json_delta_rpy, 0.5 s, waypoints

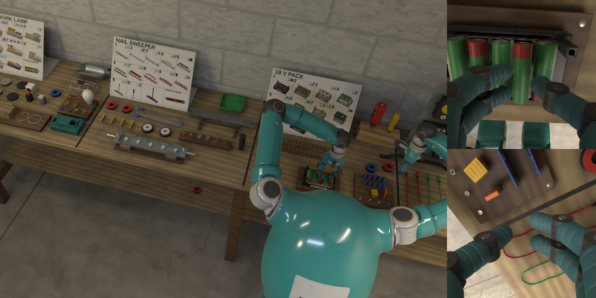R 424 -300 166, 0 0 -100, 91 -41 0, 15, tips 0 -17 145, 12 16 147, -12 16 147. L 387 -10 72, 0 1 -100, 0 -100 -1, 16, tips 0 17 145, 12 -16 146, -12 -16 146. Base. Camera -785 262 1485, 64 11 -76, 23 -97 6

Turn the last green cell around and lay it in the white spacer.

{"right": {"position": {"x": 0.0, "y": 0.0, "z": -0.1}, "thumb": {"thumb_x": 0.0, "thumb_y": -0.5, "thumb_z": 0.0}, "index": {"index_x": 0.0, "index_y": -0.1, "index_z": 0.0}, "middle": {"middle_x": 0.0, "middle_y": -0.1, "middle_z": 0.0}}, "left": {"position": {"x": 0.4, "y": -0.4, "z": -8.6}, "rotation": {"roll": 0.0, "pitch": 0.0, "yaw": 0.2}, "grip": 0.09, "thumb": {"thumb_x": 0.0, "thumb_y": -2.2, "thumb_z": -0.1}, "index": {"index_x": 0.0, "index_y": 2.0, "index_z": 0.0}, "middle": {"middle_x": 0.0, "middle_y": 1.8, "middle_z": -0.1}}, "base": {"forward": 0.0, "left": 0.1, "turn_left": 0.0}}
